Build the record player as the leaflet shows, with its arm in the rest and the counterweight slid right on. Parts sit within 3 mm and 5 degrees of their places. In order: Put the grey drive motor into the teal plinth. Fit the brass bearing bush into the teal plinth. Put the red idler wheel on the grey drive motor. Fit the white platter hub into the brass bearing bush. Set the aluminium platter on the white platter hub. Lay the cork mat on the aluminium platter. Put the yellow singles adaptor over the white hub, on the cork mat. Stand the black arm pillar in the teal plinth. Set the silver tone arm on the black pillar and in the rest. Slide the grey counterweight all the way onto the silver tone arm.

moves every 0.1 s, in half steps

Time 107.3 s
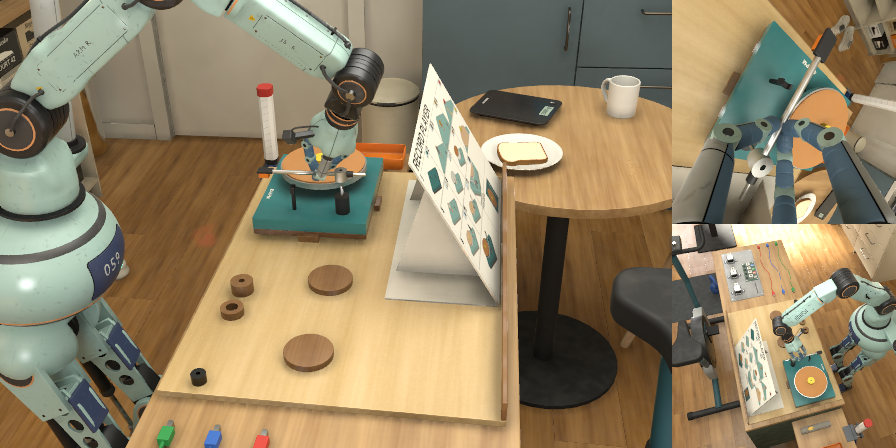C531 R482679592469587539514463592002t500486647i505504645m494505646e427579574

R500500500500500500500
hold
hold
R499504498
R501508497501502502500
R501510497
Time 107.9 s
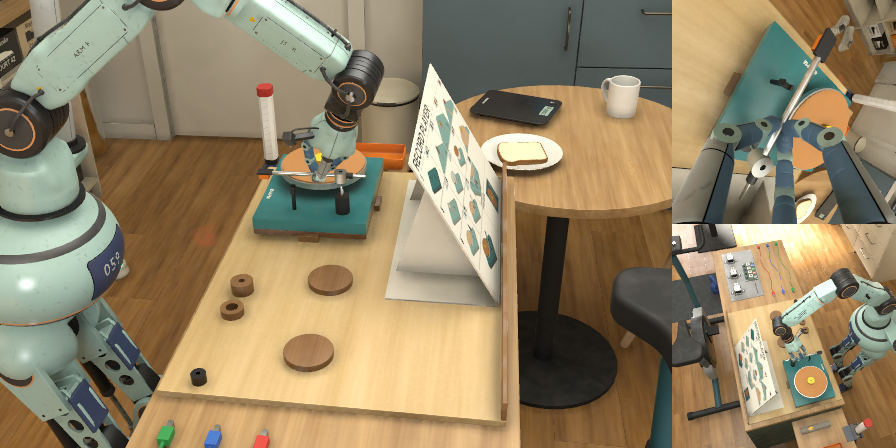C531 R482680591469586540515463592002t500486647i505504645m494505646e428580574

R500508500
R500508500
R500508500
R500510500
R500512500
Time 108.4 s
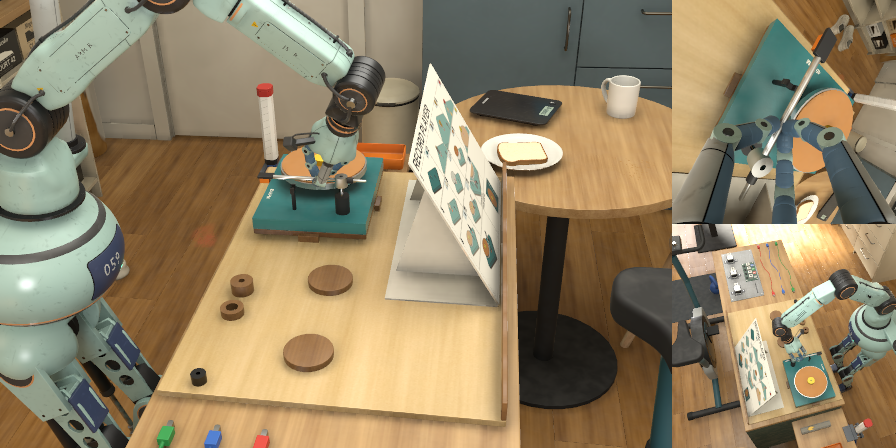C531 R482682591469586540515463592002t500486647i505504645m494505646e429581573

R500510500
hold
hold
hold
R500508500
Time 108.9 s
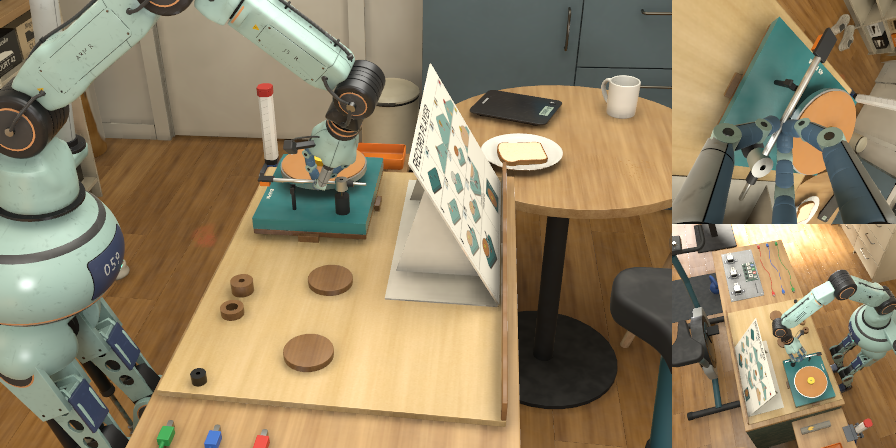C531 R482684591469586540515463592002t500486647i505503645m494505646e429582573

R500518500
R500520500
R500518500
R500510500
hold
hold
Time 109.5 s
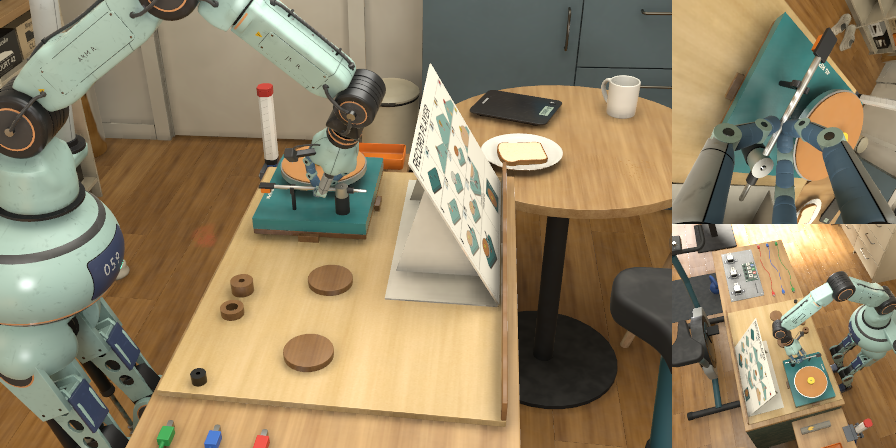C531 R482687591469586540515463592002t500487646i505504645m494505646e431584573

Rt500508497i492495495m509494495
R500502500t500499500i499500500m501500500
Rt500498500i502501500m498501500
R500496500t500496500i503502500m496502500
R499472498t500490500i512506500m490505500
R495450491503504501500t500486499i516508500m487506500
R484456469507516506500t500492500
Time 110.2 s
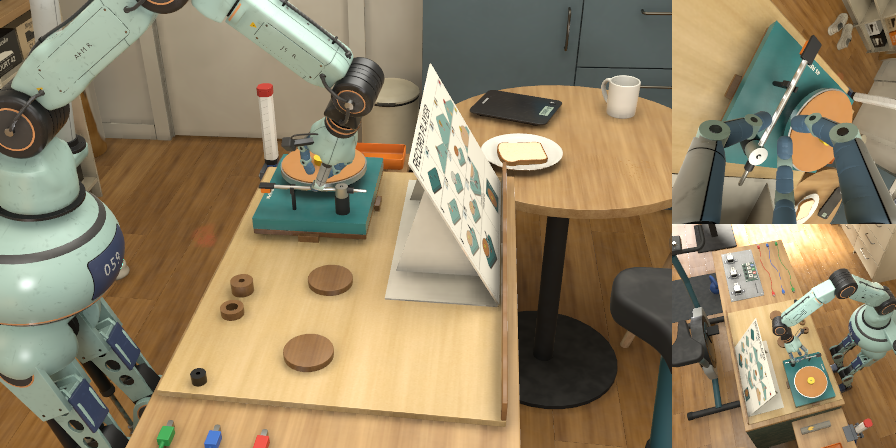C531 R481680590469585542518462591028t500474646i517510646m483511646e428581573

R475474445510528509500t500498500i508504501
R472490436512532510500m496502500
R469502435514534510500
R468510437514534510500
R470512436512534510500
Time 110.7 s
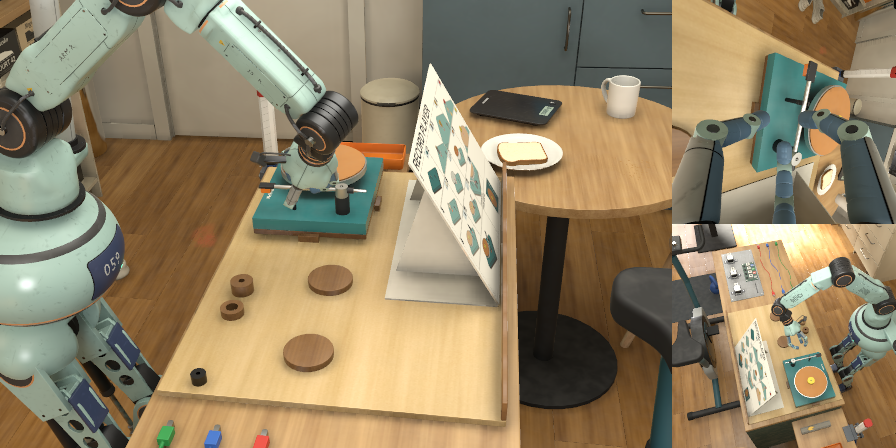C531 R474679575477577559546455577036t500474647i522513647m478513646e423578560

R471512438512534508500
R471512438511536507500
R470514441511536507500
R470514441513534506500
R470512443513534506500
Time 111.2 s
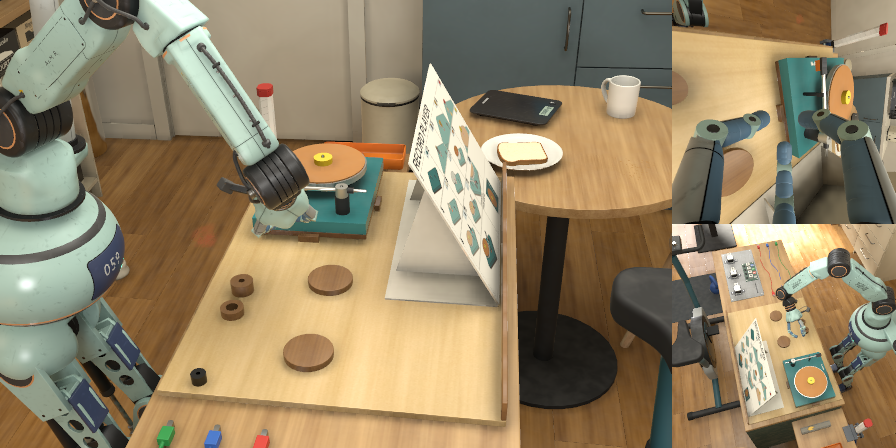C531 R466682558494569573571451551036t500474647i522513647m478513646e418578547

R472512442511536507500
R470512443510536505500
R470512443512534504500
R470512441512536504500
R470512441510536503500
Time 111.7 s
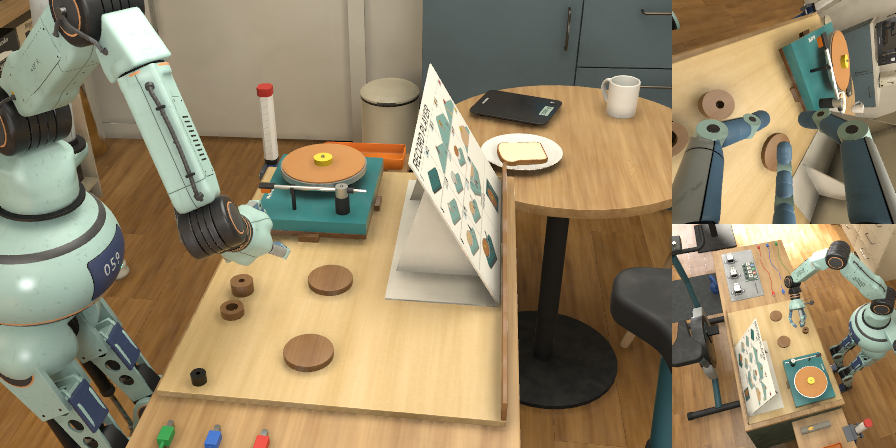C531 R458685542518560578585451518036t500474647i522513647m478513646e411580534

R470512441510536503500
R468512442510536503500
R470512443509536501500
R470514441509538501500
R469514439509536501500
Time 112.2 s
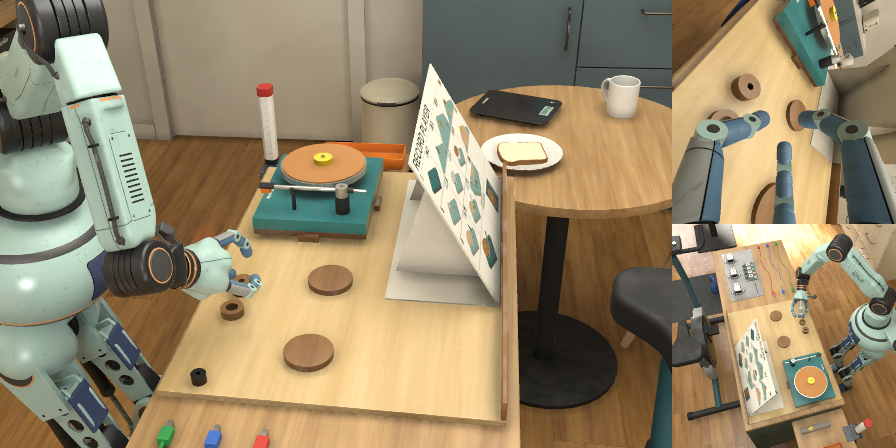C531 R450689524546553571586452480036t500474647i522513647m478513646e402582522

R466514438508536499500
R466514438508538499500
R466514436508538499500
R466514436506536498500
R464514432506538498500
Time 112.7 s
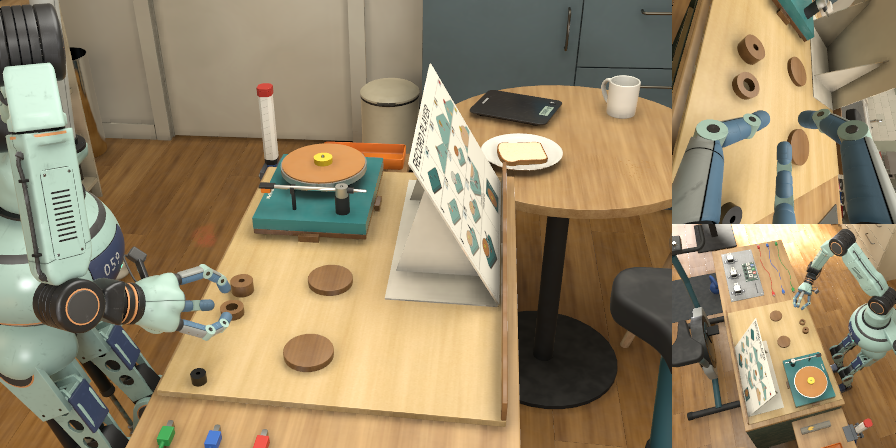C531 R441693506570547554572454448036t500474647i522513647m478513646e391586512

R464514430506540498500
R464516430505538496500
R466514431503534497500
R472512440501530497500
R483508466501518497500
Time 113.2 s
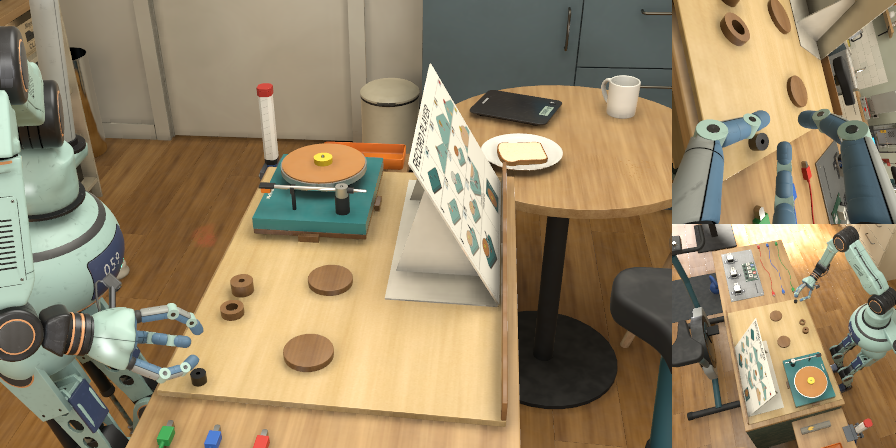C531 R432696488585543531550454427036t500474647i522513647m478513646e380590505

R494504489
R500500500500502500500
hold
hold
R511516494
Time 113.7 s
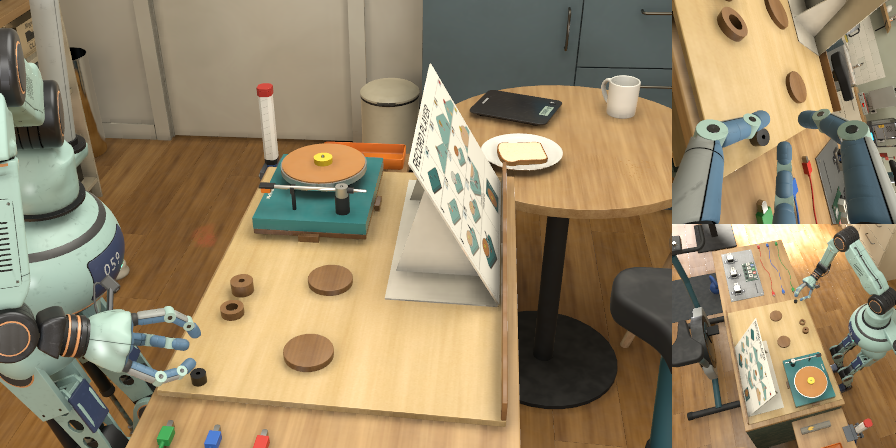C531 R432696487585542530549454426036t500474647i522513647m478513646e379590504

R520534491
R516536492
R508530497
R502528499
R502524499
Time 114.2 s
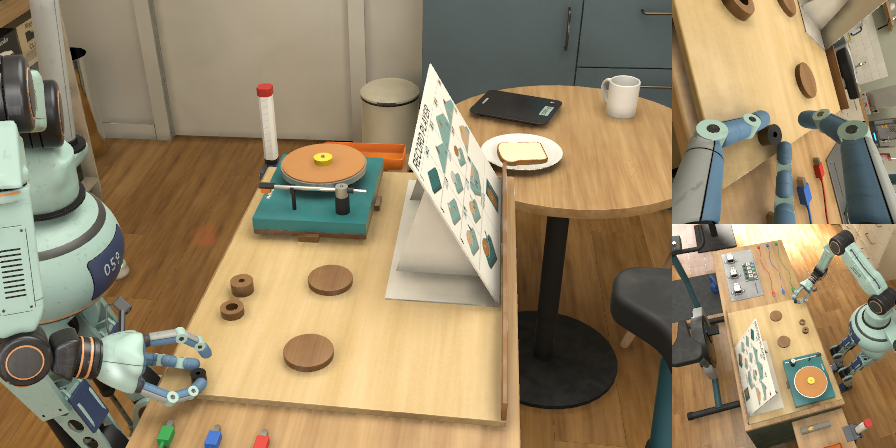C531 R435705486585542531549454426036t500474647i522513647m478513646e381598500

R500514500
hold
hold
R497502499t500505500i496497500m503498500
R496500500
Rt500505500i496497500
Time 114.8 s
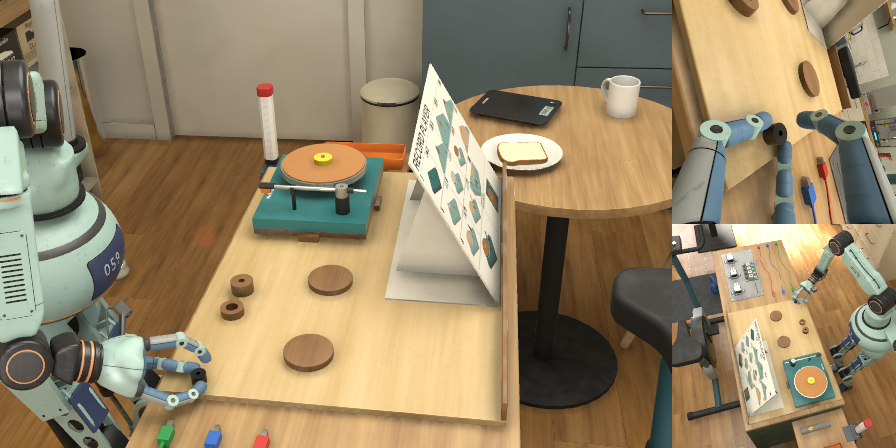C531 R435707486585542530549454426032t500477647i521512647m479513646e381600499

Rt500504500i496498500m503498501
Ri497498500m503498500
Rt500502499i498499499m501499499
Rt500504498i495497497m505496497
R501496502501500502500t500506497i494497496m506496496
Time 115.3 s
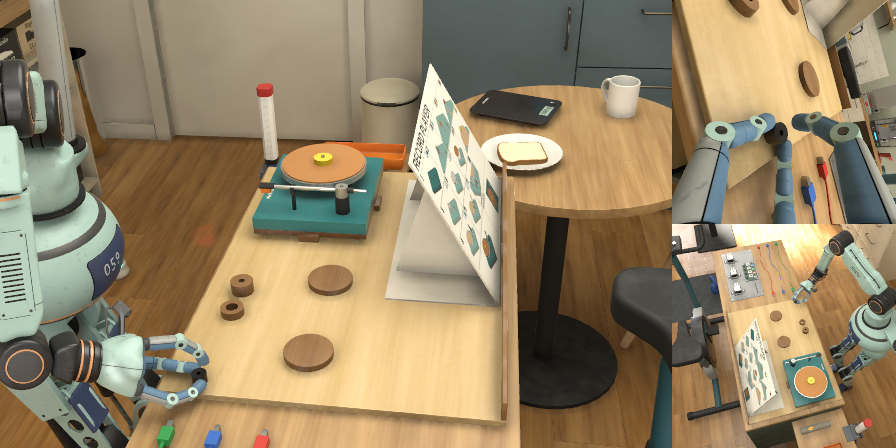C531 R435707486585542530549454426024t500481647i515509646m481512646e381600500

R503478508505496507500i495497498m507495497
R506460517511490513500
R510462526516486520500
R512474534518484525500m505494498
R513484536517484528500
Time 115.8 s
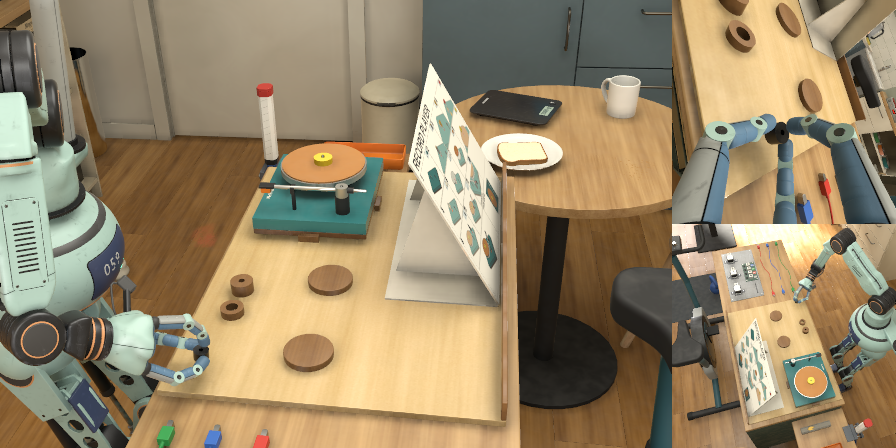C531 R436700490577549541560468426018t500482646i510506644m483512646e385591506

R514488533516484531500
R514492533512484534500
R513494536510484533500
R514494538508486533500
R515494535504486535500
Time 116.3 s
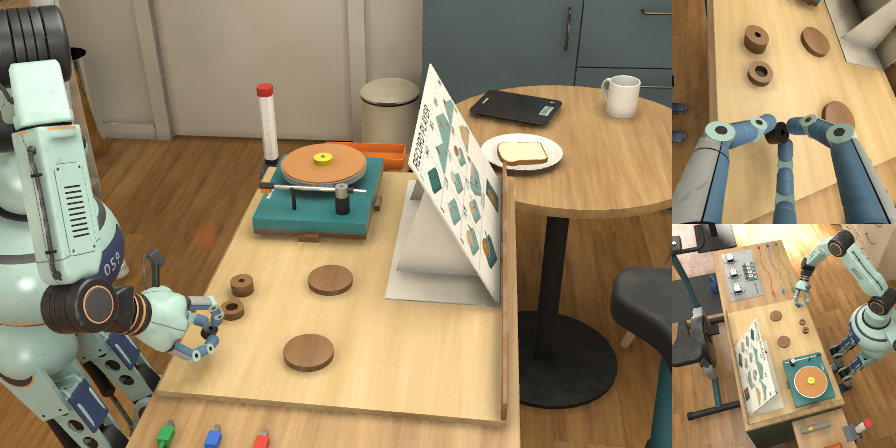C531 R439697502550564558576500435018t500482646i510506644m482512646e393586513

R515494535501486536500
R516494537499488537500
R514494538496490536500
R514494538494490534500m504493497
R514496538490490536500
